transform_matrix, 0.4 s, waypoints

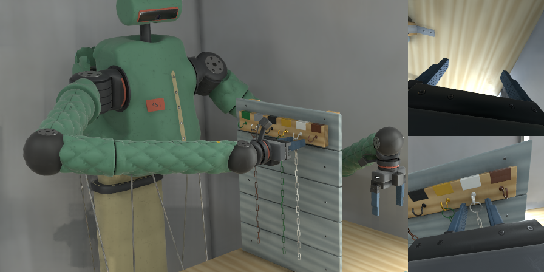R 717 44 1232, 0 100 0, 100 0 0, 38. L 809 353 980, 0 0 -100, 0 100 0, 110. Camera 2022 -1320 1708, -76 60 -23, 63 77 -5
right matrix: -0.001 1.000 0.001 0.717 -0.003 -0.001 1.000 0.044 1.000 0.001 0.003 1.232; gripper: 0.038
left matrix: -1.000 0.000 -0.002 0.809 0.000 1.000 0.001 0.353 0.002 0.001 -1.000 0.980; gripper: 0.110

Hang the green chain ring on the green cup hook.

right matrix: -0.001 1.000 0.001 0.717 -0.004 -0.001 1.000 0.039 1.000 0.001 0.004 1.232
left matrix: -1.000 0.000 -0.001 0.809 0.000 1.000 0.001 0.353 0.001 0.001 -1.000 0.981
